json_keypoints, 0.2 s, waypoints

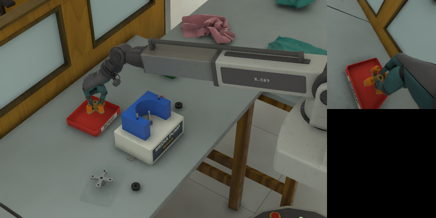R 825 182 86, 0 0 -100, 83 56 0, 1, tips 16 32 122, 16 63 122, 7 33 70, -8 29 64, -17 31 56. Base. Camera -203 1195 1337, 43 -60 -67, -82 -57 -2
{"arm": {"points": [824.8, 182.1, 206.1, 816.0, 176.4, 86.1, 833.0, 187.8, 86.0], "thumb": [15.8, 32.2, 121.9], "index": [16.3, 62.8, 122.4], "middle": [7.1, 32.7, 69.9], "ring": [-7.9, 28.7, 64.1], "little": [-17.1, 31.3, 56.3]}, "base": [0.0, 0.0, 0.000]}

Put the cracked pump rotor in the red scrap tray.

{"arm": {"points": [824.4, 181.9, 200.8, 816.1, 176.4, 80.8, 832.7, 187.5, 80.8], "thumb": [19.5, 50.2, 114.9], "index": [18.7, 45.3, 117.4], "middle": [7.1, 32.7, 69.6], "ring": [-8.1, 28.9, 63.1], "little": [-16.5, 31.3, 56.7]}, "base": [-0.1, 0.0, 0.000]}
